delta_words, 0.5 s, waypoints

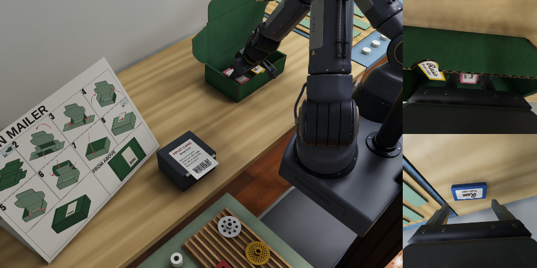R 205 738 1350, -13 95 28, -90 0 -43, 102. L 119 786 976, -31 89 33, -73 0 -68, 44. Base. Camera 808, 0 74 67, 100 0 0

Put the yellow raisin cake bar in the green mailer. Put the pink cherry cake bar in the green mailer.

R right 1 down 31 near 2 open 8 L right 0 open 32 B500500500
